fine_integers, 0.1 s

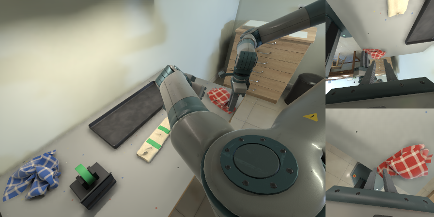R 368 61 816, 0 0 -100, 44 -90 0, 24. L 483 233 968, 1 -77 -64, 100 1 0, 30. Base. Camera 252 743 1378, 48 -56 -67, -79 -62 -5
36807,6079,81558,30591,7056,-27,2377,48295,23342,96779,16950,17040,-7904,2976,0,0,0

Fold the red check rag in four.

36798,5988,81327,30593,7059,-24,2319,48297,23335,96781,16948,17038,-7905,2976,-2,-11,-3
